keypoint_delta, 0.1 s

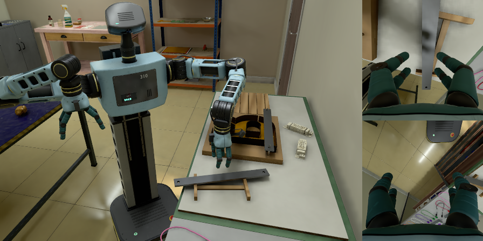R -359 478 789, 0 100 0, 90 0 44, 112, tips 19 -66 131, 19 66 131, -19 66 131, -19 -66 131. L 135 674 847, 0 100 0, 13 0 -99, 52, tips 19 34 131, 19 -34 131, -19 -34 131, -19 34 131. Base. Camera 794, -2 50 86, 100 3 0

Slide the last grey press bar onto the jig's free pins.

R500500500500500500500500500r500500500 L505541486500499495499499504t500501500i500500500m500500500r500500500
